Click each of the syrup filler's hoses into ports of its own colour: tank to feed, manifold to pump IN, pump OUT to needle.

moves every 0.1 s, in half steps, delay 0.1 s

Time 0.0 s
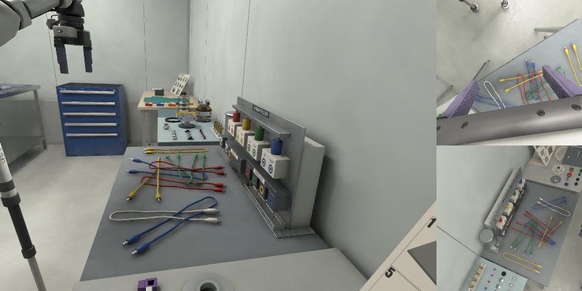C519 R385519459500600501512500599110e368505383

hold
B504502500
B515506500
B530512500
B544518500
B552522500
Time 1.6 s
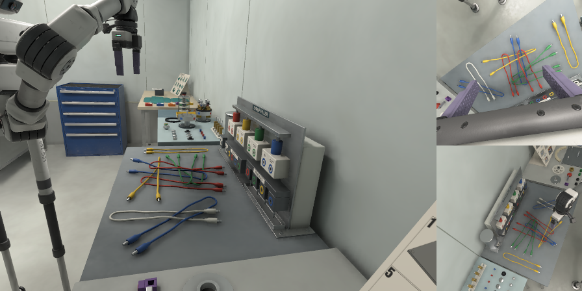C519 R423519470500600500512500599110e406505393

hold
hold
hold
R500502503501502502500
R498504507504504502500
R494506512508506504500
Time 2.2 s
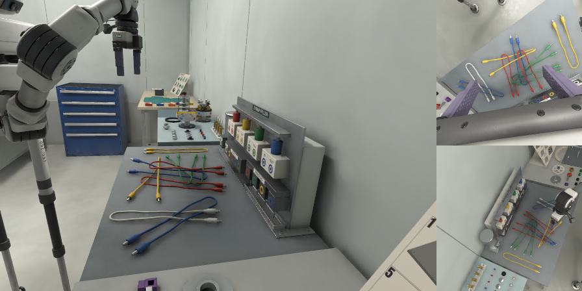C519 R423520470499600501513499599110e406505393

R492508519510508507500e496502495
R491512524513512510500e495500494
R487512530514516512500e496502491
R486512534518520514500e497504490
R482512539522522519500e495506486
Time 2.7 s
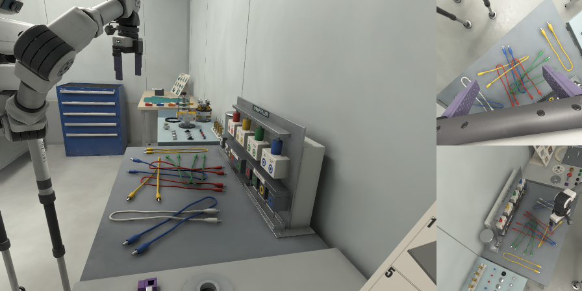C519 R421522476492599512524490597110e406505392

R481510545524526522500e493508485
R479508549525530526500e493508485
R479504551527534529500e492508483
R481498555528538534500e491508482
R483492556528542539500e491510482
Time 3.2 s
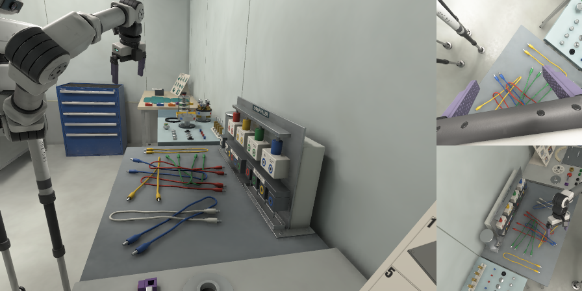C519 R416524488478590537551478583110e404507389

R485486559530546545500e491510482
R492478559529550551500e489512479
R502470559531554557500e487512477
R513464556530558563500e486512475
R526458551529560568500e486512475
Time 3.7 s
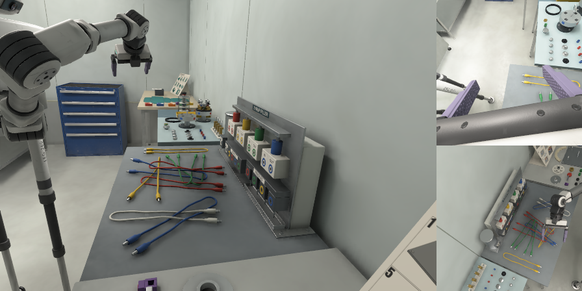C519 R414519504467563570588493548110e401509384

R542456541530562575500e483514475
R560456532531564580500e482516473
R579458520532564584500e481514475
R596464507532566588500e481514475
R611474490533568593500
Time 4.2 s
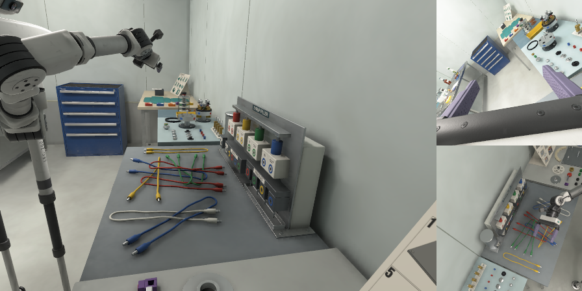C519 R428507512484521596585553502110e397512378

R624490471536568596500
R634510451537570598500
R639532431540572598500
R636554411543574598500
R629578392544576597500
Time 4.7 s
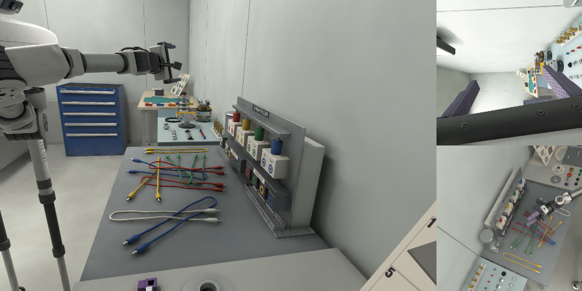C519 R461509501539498592510600498110e391515371

R614600372543578596500e470510477
R593622358543582593500e467506480
R569638344545586589500e468508482
R557642331553592585500e477512483
R555624325560594578500e489512489
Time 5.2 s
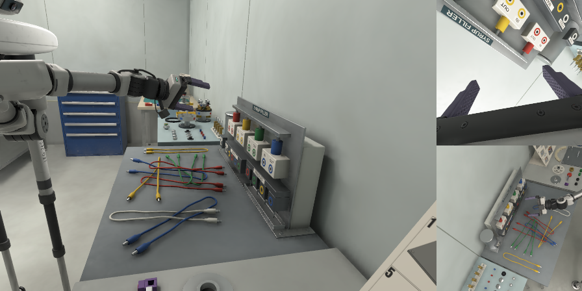C519 R485538467584523549450568554110e385520365

R554600330565596566500e501512494
R546586339567596555500e509514498
R530582348564596547500e512514499
R513582356559596541500e512514499
R495582365554598534500e513514500
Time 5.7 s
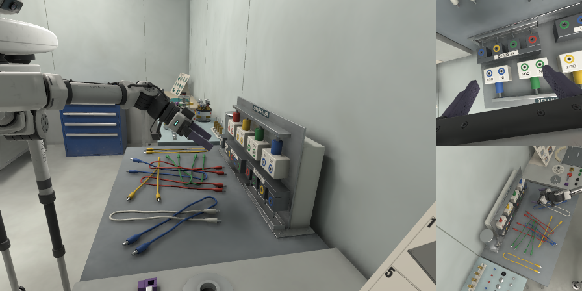C519 R497564425582558500501500600110e384524363

R481580376549596531500e510514500
R468574386541594527500e510514500
R459568398535592523500e510514500
R452562411530588523500e513514500
R448556422523584520500e509512498
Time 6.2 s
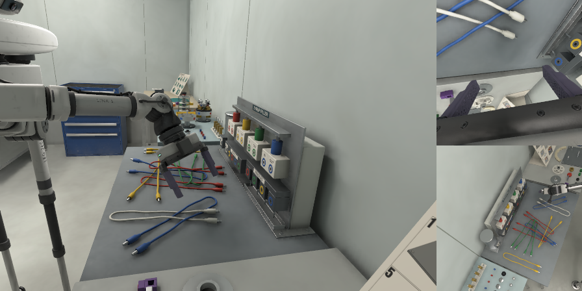C519 R490585395549582471577475559110e386529362

R443548433519580518500e506512498
R442542441515576516500e507512500
R442536451511570517500e507512500
R446530459507564515500e507510500
R449524466504560515500
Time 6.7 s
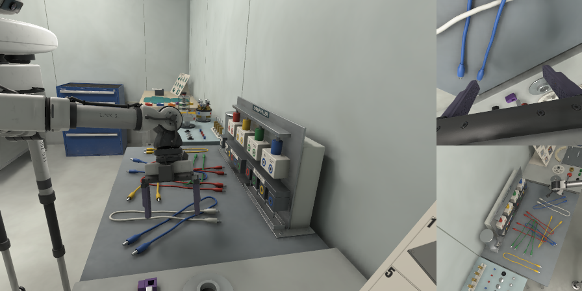C519 R475597379511593464599486494110e388532361

R453520471500554513500
R457516477500546513500
R461512479499540511500
R468508484497534510500
R473506488498528507500
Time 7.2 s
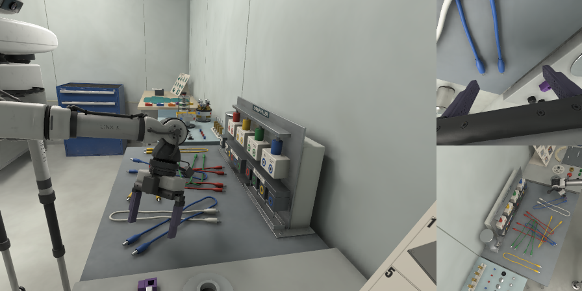C519 R464601372485593466588497452110e389535361

R478504491498522507500
R484502492499516506500
R492500496500510503500
R496500498
R497500500498502501500
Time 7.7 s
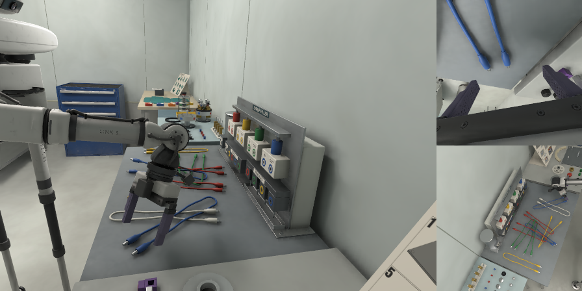C519 R459602371475591468579500439110e389536361

R500500500
R501500502500500500500
hold
R500502500500500500460
R502504499500500500460
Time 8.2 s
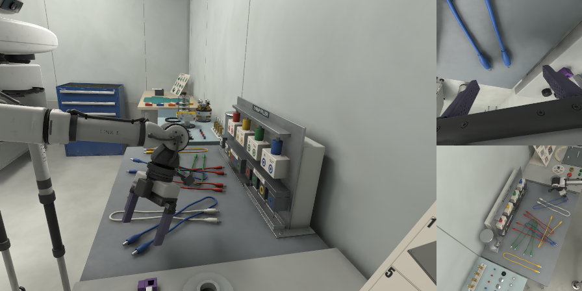C519 R459602371475591468579500439110e389536361

R501508502502500499460
R501512502503500498500
R501516502503500498460
R502518503503500498460
R502518503503500498460
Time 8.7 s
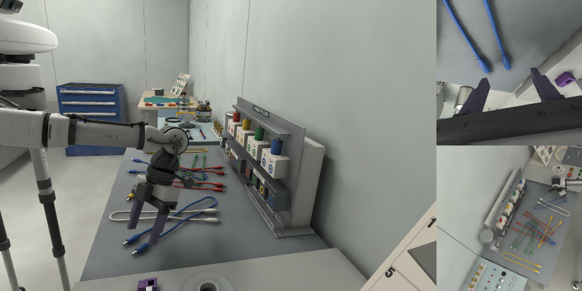C519 R460605371476592469579500439064e389537360

R502518503503500498468
R501518502503500498500e499504498
R501520502
R501520502502500499500
R501524502
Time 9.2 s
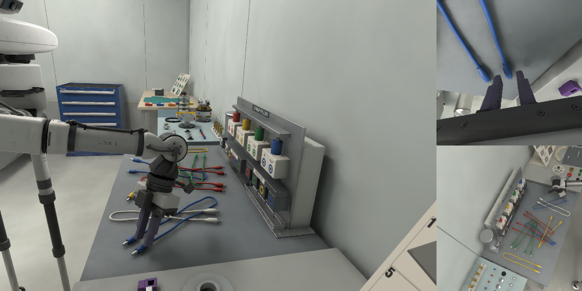C519 R460610372478593471579500439025e389539360

R500522500
R500516500
R500508500
hold
hold
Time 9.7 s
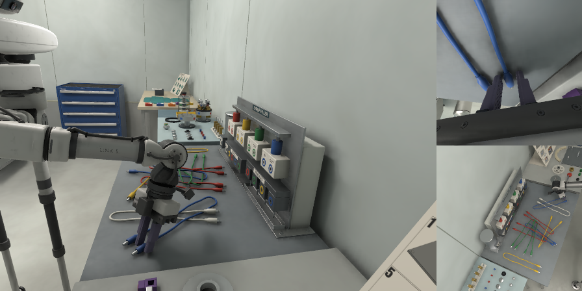C519 R460614372478593472579500439025e389542359

R500500500500500500475
hold
hold
hold
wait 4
R500494500
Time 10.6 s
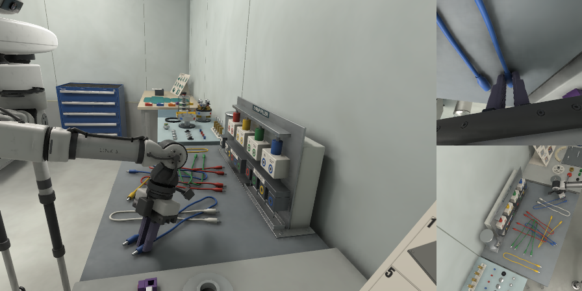C519 R460614372478593472579500439013e389542359

R500486500
R498476501500498500500
R498468504500494500500
R492458509500484500500e486470501
R487454513500476500500e480464500
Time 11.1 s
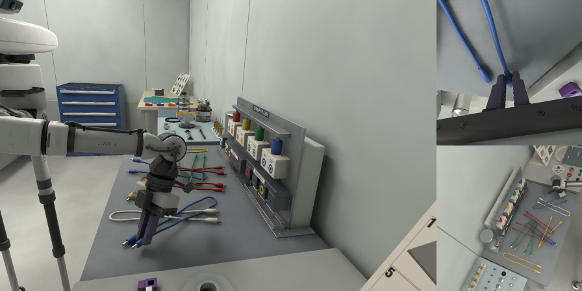C519 R460609372479593471581500441013e388540359

R482454519500464500500
R478460524501456502500
R475468529500446503500
R473476531500442503500e458476492
R475484529498438501500e458480492
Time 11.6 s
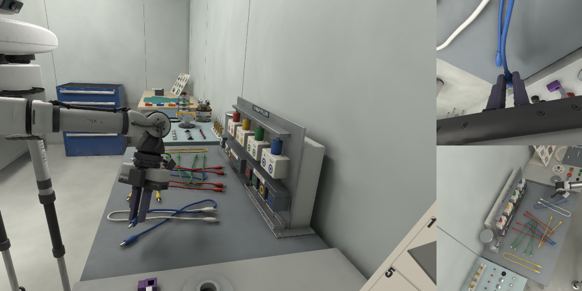C519 R455598378491593465597500476013e381533358

R476490531500438500500e458488492
R480494533501438502500e459496489
R484496532500438503500e461500489
R489496531498438501500e460504488
R490498530500438500500e461508489
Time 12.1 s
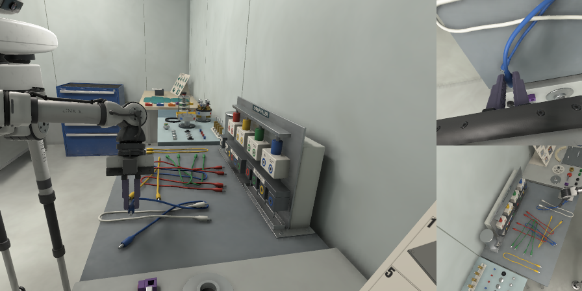C519 R449595387512593464595500531013e370530356

R496496531501436502500e464510490
R502496532501436502500e468512492
R510496530500438500500e476518491
R517494529500438500500e483522491
R529494528500436500500e492520493
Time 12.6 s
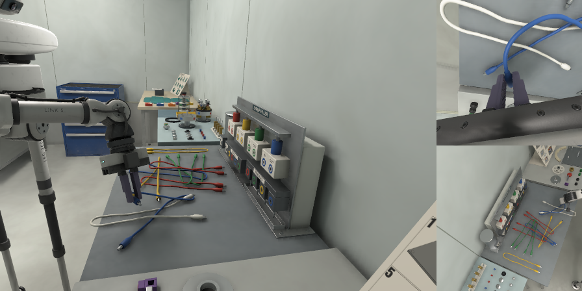C519 R450594394530592475564500577013e362532353

R540494530500436500500e506522495
R558492526502438499500e520524497
R577490524500440497500e537524499
R595490518500446497500e556524505
R608490516500452497500e574526511
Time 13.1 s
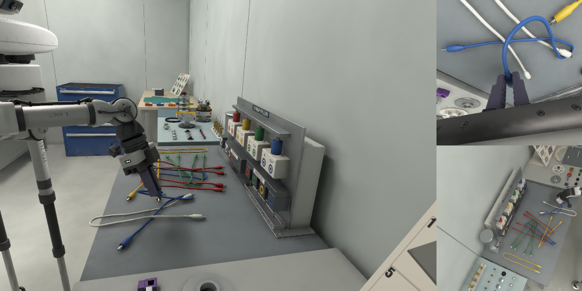C519 R464592401540591495514500599013e365538352

R620488509500458497500e586522520
R628488506500466497500e592518528
R633488499500476497500e596514537
R633490496501482494500e597514544
R629490494501488494500e593516549
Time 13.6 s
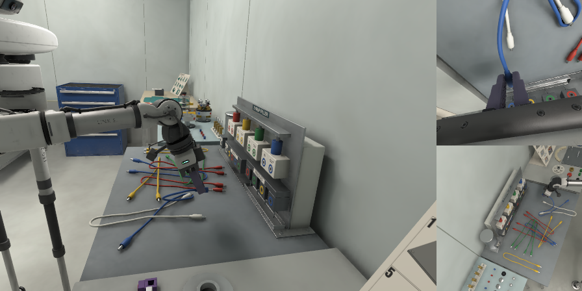C519 R496589402541591508483499599013e388543359

R622494492500492497500e592512558
R608500493500496497500e582510558
R591506493
R569514495
R550518497499500498500
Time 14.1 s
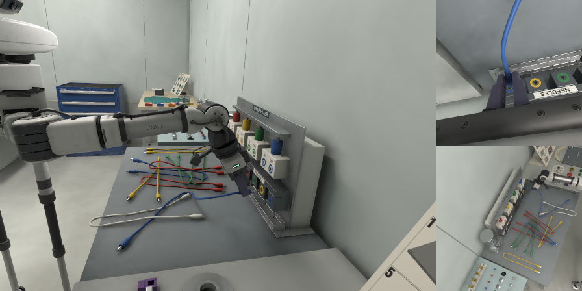C519 R524590401542590511477499597013e410547373

R532520498
R517518499
R508514501
R504510502
hold
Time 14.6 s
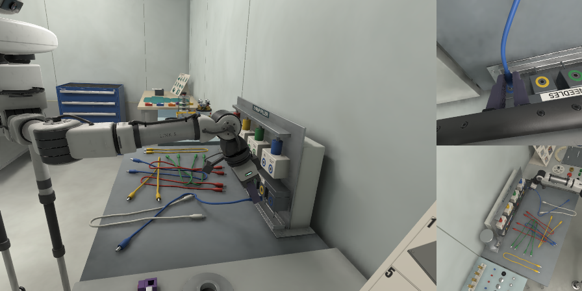C519 R530595401543590510477500597013e416550378

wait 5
R499498498
hold
hold
hold
R502502499
R503504498
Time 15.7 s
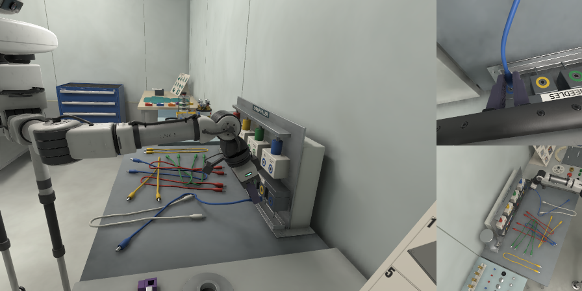C519 R530595401543590510477500597013e416550378

R505506496500500503500
R505506496
R506504498
R507502500
R510500503
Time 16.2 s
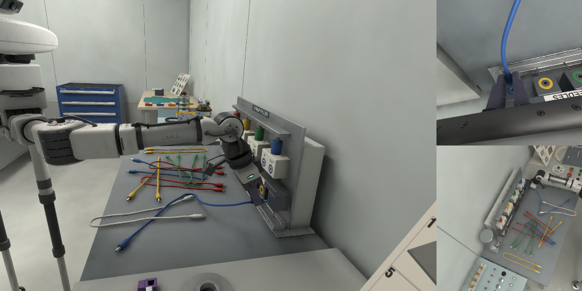C519 R531596400542590510477500597013e417551380

R510500503
R510500503
R510502503
R510502503
R510504503
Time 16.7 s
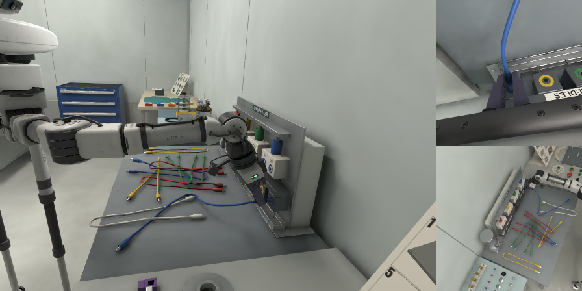C519 R533596401541590510477500597013e420551382

R512500503500500497500
R514500505
R516498505
R518498504499500496500
R519498505501500494500
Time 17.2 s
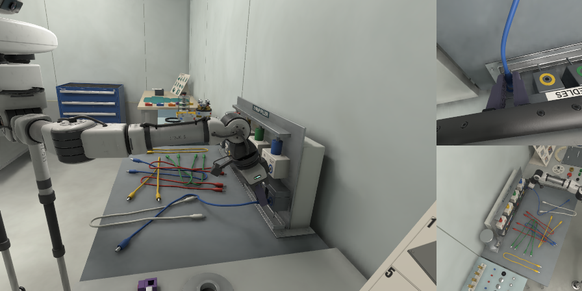C519 R535597401541591510477500597013e421552385

R522498506501500492500
R528498507
R530498507501500489500
R532498508
R532498508503500488500e506498508
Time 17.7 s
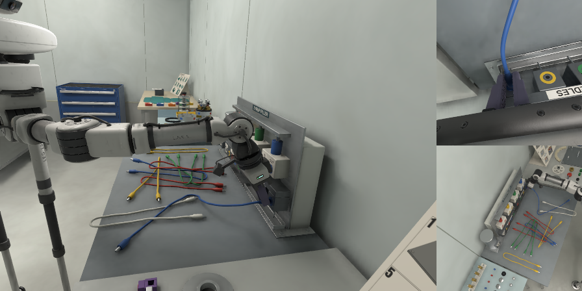C519 R536597401541591510477500597013e423552387

R536498510502500486500
R502504499498500501500
hold
hold
hold
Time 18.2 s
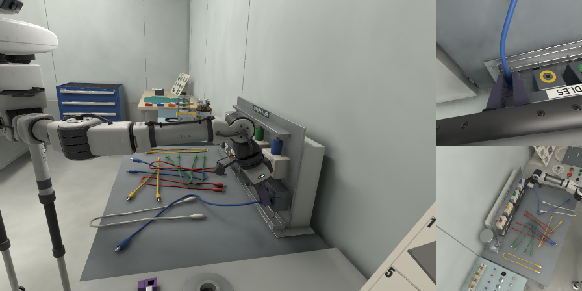C519 R537597401540591510477500597013e423551387

hold
hold
R498504501500500503500
R496504501498500507500
R494504499
R494504499499500506500
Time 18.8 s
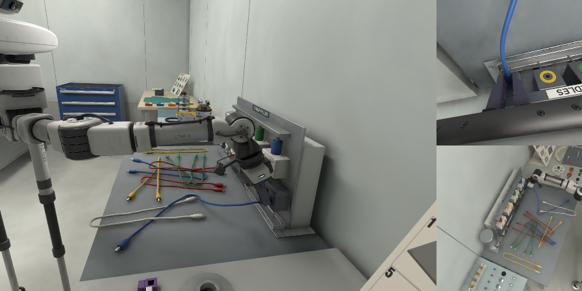C519 R537597401540591509477500597013e424551388

hold
hold
R500500500500500500500
hold
hold
hold
R500500500500500500512
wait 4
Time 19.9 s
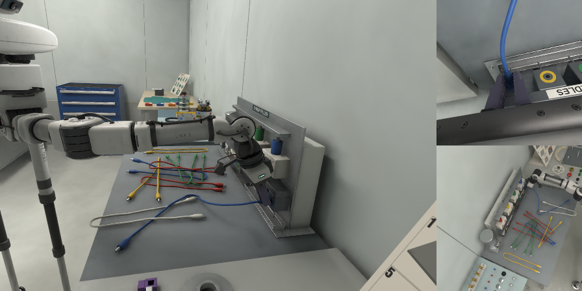C519 R537597401539592509477500597023e424551388

hold
hold
R496498498500500503500
R490494497501500504500
R486484501
R480474507
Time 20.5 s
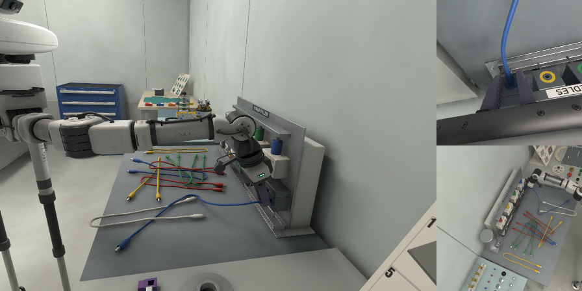C519 R535596401538592509477499597025e424550388

R474468522
R469470539
R465478562
R460486583e487480487
R459496604e491480494
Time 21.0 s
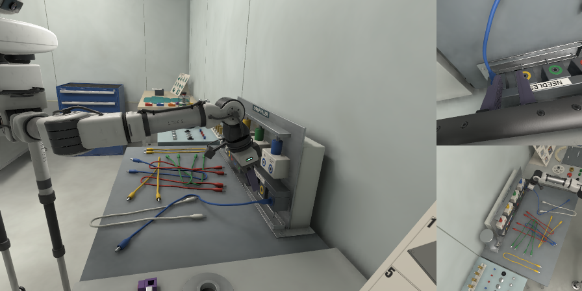C519 R528589411538592510477499597025e420547383

R460506616500502500500e502486506
R462514625e513494517
R466518627e521496527
R466518627500500500500e523494533
R466516627e529496541
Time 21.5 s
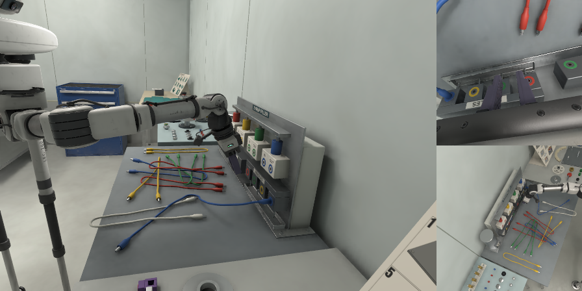C519 R518591442538592509478499598025e421543385

R467516628500500497500e531494547
R469516627e531492554
R468518626
R468520623500502500500
R471526610
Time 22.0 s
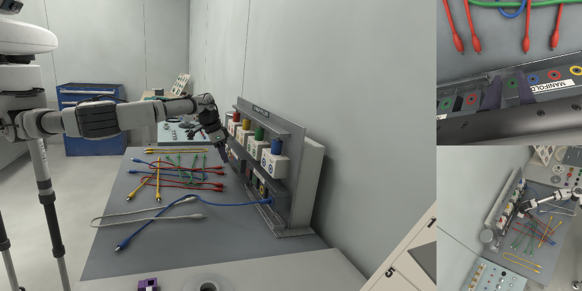C519 R510595475539592509478500598025e428542398

R475528595e525508556
R482528572502500499500e517506542
R487526555e513508533
R492522532e507508520
R497514515
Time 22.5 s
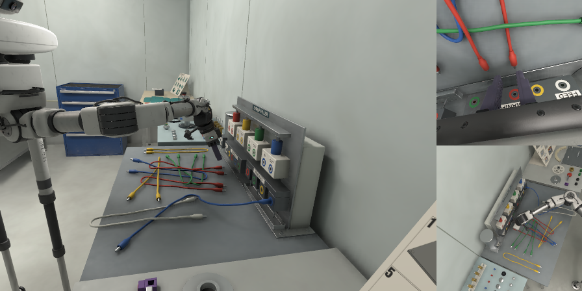C519 R504602495540591509479499598025e435544412

R498508504
hold
hold
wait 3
R501500502
hold
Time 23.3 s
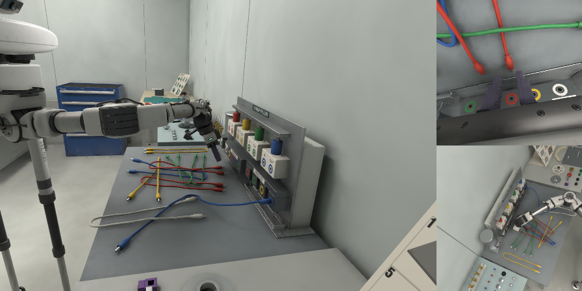C519 R504603496540591509479499598025e435545413

hold
hold
R500508500499500498500
R501516502
R500528503500502497500
R500536503500502497500
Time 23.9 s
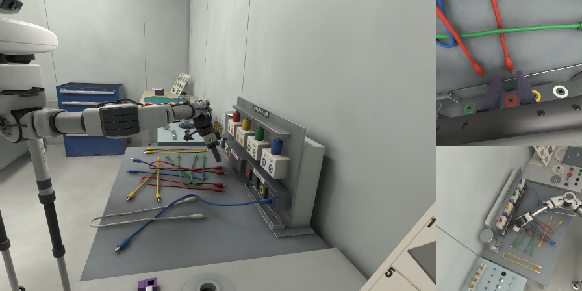C519 R504605497540591509479500598025e435546413

R500536503500502497500
R501530502
R500522500
R500514500
hold
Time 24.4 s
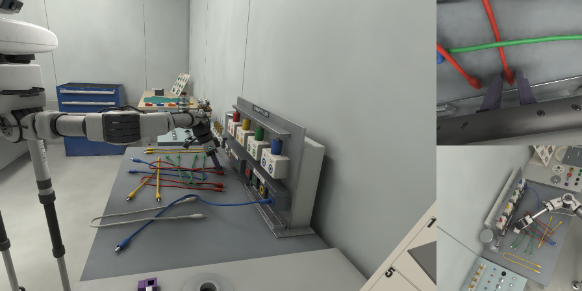C519 R504613497542590509480500598025e436550413

hold
R500500500500500500475
hold
hold
hold
hold
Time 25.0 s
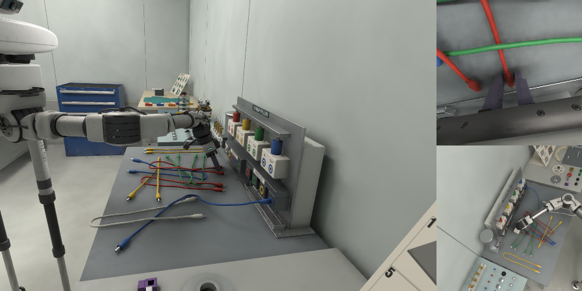C519 R504614497542590509480500598014e436551413

hold
hold
hold
R500494500
R500486500e498484501
R494474499
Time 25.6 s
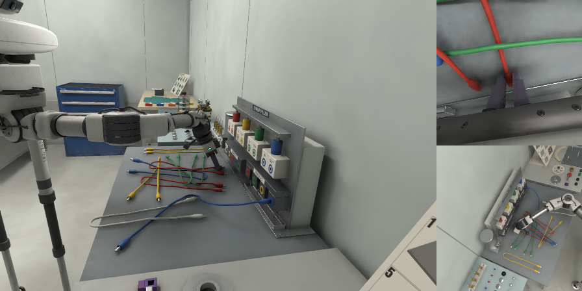C519 R504613497542590509480500598013e436551413

R487462500
R472452496
R454448492
R431448489e482462466
R416456486e478460461
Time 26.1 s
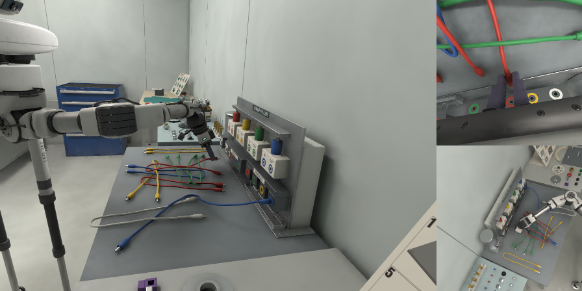C519 R497602496542590509480500598013e434544410

R415466484498498501500e478468461
R429478486e481478469
R464486490498498501500
R502492493500498500500
R546494500
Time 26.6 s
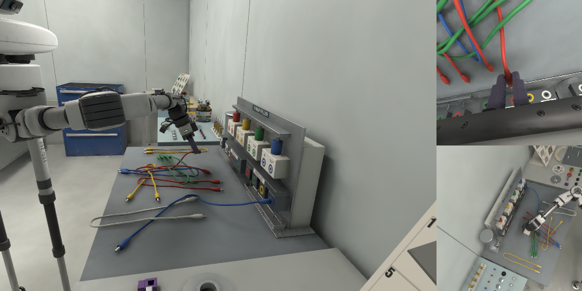C519 R481595493542590509479500598013e429537402

R576496504501498502500
R589502508e518514534
R584510508e518514537
R569516508500498497500e516514533
R550520507
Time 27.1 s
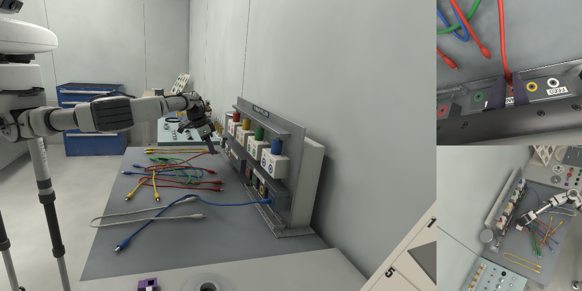C519 R500596495541591510478500598013e433540408

R531520504
R517520502
R508516501
R506510501
hold
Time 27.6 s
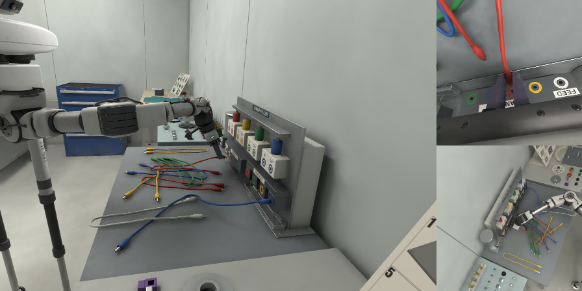C519 R506601495542590510477500597013e435544412

hold
hold
hold
hold
hold
